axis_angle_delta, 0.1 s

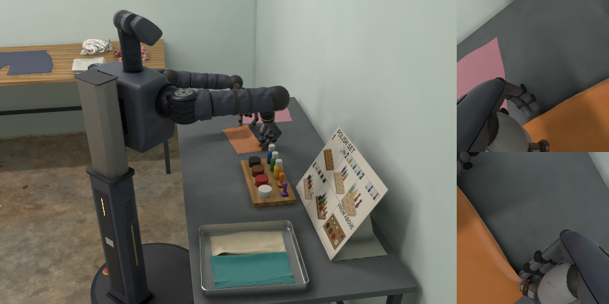R 557 -230 23, -37 17 -91, 89 -22 -40, 0, tips 17 34 123, 24 46 124, 6 43 124, -10 43 56, -22 42 51. L 656 -60 34, -22 14 -97, -82 52 26, 42, tips 15 -18 124, 24 -75 125, 6 -75 126, -10 -40 66, -21 -39 60. Base. Camera -996 -1266 1070, 68 54 -50, 62 -79 -1

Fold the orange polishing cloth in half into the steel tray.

right thumb: 0.0 1.7 -0.6; index: -0.4 -0.8 -0.4; middle: -0.1 -0.6 -0.4; ring: 0.0 0.0 0.0; little: 0.0 0.0 0.0
left position: -0.1 0.0 -0.3; rotation: 0.81 0.59 0.01 0.8; gripper: 4.2; thumb: 0.0 0.0 0.0; index: 0.0 0.0 0.0; middle: 0.0 0.0 0.0; ring: 0.0 0.0 0.0; little: 0.1 0.0 0.0
base: 0.0 0.0 0.0
